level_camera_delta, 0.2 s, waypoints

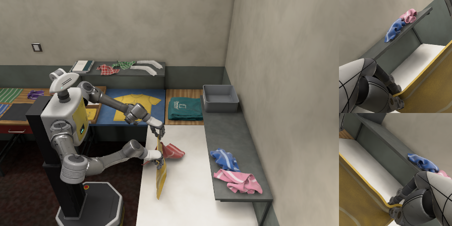R -69 1172 1037, 14 99 4, 96 -14 25, 0, tips 19 54 131, 28 65 138, 3 49 134, -11 49 131. L -67 1172 1279, 17 98 -5, -95 17 26, 0, tips 18 -45 135, 26 -58 136, 7 -55 137, -11 -52 132. Base. Camera 1485, 0 61 80, 100 0 0

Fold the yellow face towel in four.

R502498498499499500500t502520489i492469487m503493495r500502501 L498499499500498500500t504466483i495520491m498513493 B500500500
